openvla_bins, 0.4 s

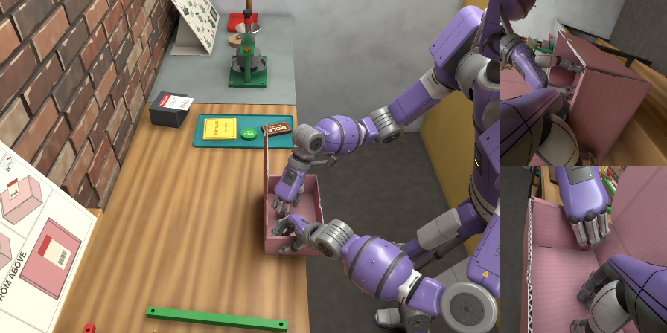R 123 124 1252, 9 66 74, -63 62 -47, 25, tips 15 28 124, 22 70 127, 4 66 125, -12 66 122. L 84 209 1142, -61 57 55, -1 69 -72, 19, tips 16 -28 124, 21 -63 125, 4 -60 125, -13 -57 121. Base. Camera 1752, -1 -73 -69

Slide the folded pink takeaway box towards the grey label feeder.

128 128 128 128 128 128 68 128 128 128 127 123 127 128 128 128 128 128 128 128 126 126 128 128 128 9 128 123 126 128 131 126 128 130 127 128 128 128 128 128 128
